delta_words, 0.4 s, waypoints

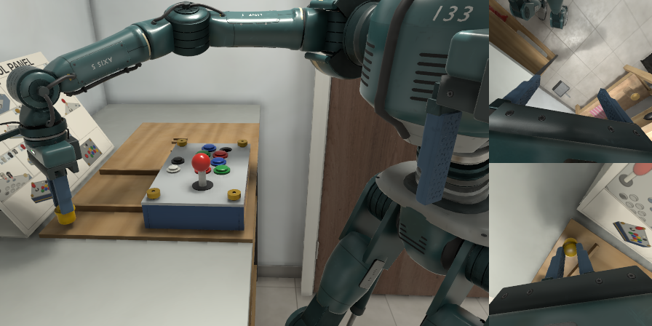R -330 342 577, 0 100 0, -68 0 73, 23. L 175 146 209, 0 100 0, 45 0 -89, 110. Base. Camera 401, -1 42 91, 100 1 0

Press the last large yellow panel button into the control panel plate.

R right 114 up 59 away 90 cw 2 close 23 L right 0 B500500500
